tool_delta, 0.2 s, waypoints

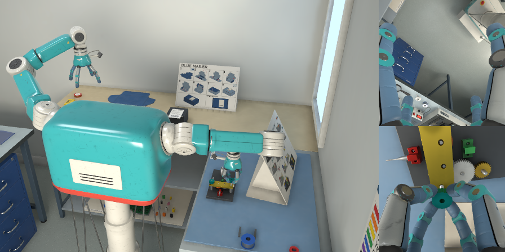R 194 1079 1400, -1 100 -1, 91 1 43, 20, tips 0 -17 123, 17 0 123, 0 17 123, -17 0 122. L -497 689 1665, 0 100 0, 97 0 -24, 126, tips 0 73 123, 73 0 123, 0 -73 123, -73 0 123. Base. Camera 1175, 0 49 87, 100 0 0

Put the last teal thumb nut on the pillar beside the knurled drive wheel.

R499500507500500500485t500509496i489499495m501488494r509499496 B500500500
